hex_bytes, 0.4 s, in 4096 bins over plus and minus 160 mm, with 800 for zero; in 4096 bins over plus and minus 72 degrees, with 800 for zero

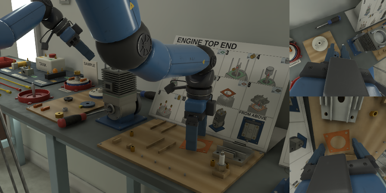R 142 396 823, 0 100 0, -40 0 -92, 91. L -199 225 1155, 65 74 15, 23 0 -97, 24. Base. Camera 415, 0 31 95, 100 0 0

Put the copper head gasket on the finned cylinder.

8017F9853800800800110800800800800800800BF7800800800
